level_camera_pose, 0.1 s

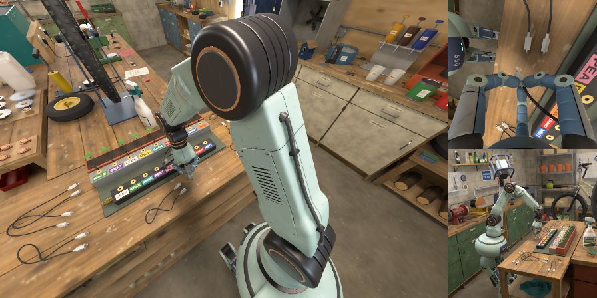R -144 555 314, 11 97 -23, -39 26 88, 8, tips 0 -13 131, 10 5 132, -10 5 132. Base. Camera 1509, 0 78 63, 100 0 0
R464639329511597477461526588008t500500500i500500500m500500500 B500500500

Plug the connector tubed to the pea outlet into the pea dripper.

R464639329511597477461526588000t500506497i490496493m510495492
